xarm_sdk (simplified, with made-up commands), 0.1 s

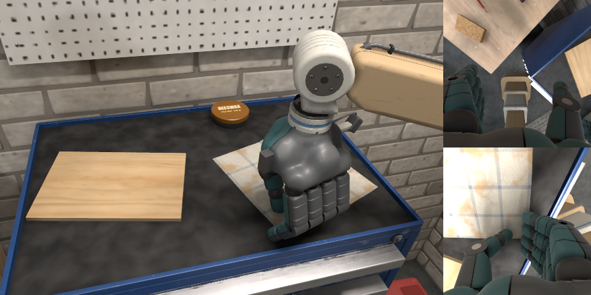R 335 -442 992, 1 -1 -100, -88 47 -2, 18, tips 0 -24 180, 43 20 183, 14 20 183, -14 20 183, -43 20 183. L 654 -26 1133, 0 0 -100, 0 -100 0, 156, tips 0 97 180, 43 -93 183, 14 -93 183, -14 -93 183, -43 -93 183. Camera 230 3 1456, 38 -70 -61, -87 -50 4
right.set_servo_cartesian([334.6, -442.0, 991.7, -179.1, -0.3, -118.3])
right.set_gripper_position(98)
right.move_thumb(0.0, -23.6, 179.9)
right.move_index(42.7, 20.3, 183.3)
right.move_middle(14.2, 20.3, 183.3)
right.move_ring(-14.2, 20.3, 183.3)
right.move_little(-42.7, 20.3, 183.3)
left.set_servo_cartesian([654.3, -25.6, 1133.3, -179.9, 0.2, 0.2])
left.set_gripper_position(850)
left.move_thumb(0.0, 96.6, 180.2)
left.move_index(42.7, -93.4, 183.4)
left.move_middle(14.2, -93.4, 183.4)
left.move_ring(-14.2, -93.4, 183.4)
left.move_little(-42.7, -93.4, 183.4)

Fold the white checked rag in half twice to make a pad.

right.set_servo_cartesian([334.8, -441.8, 989.0, -179.1, -0.3, -118.3])
right.set_gripper_position(101)
right.move_thumb(0.0, -23.4, 180.0)
right.move_index(42.7, 20.9, 183.5)
right.move_middle(14.2, 20.9, 183.5)
right.move_ring(-14.2, 20.9, 183.5)
right.move_little(-42.7, 20.9, 183.5)
left.set_servo_cartesian([654.5, -25.7, 1133.2, -179.9, 0.1, 0.2])
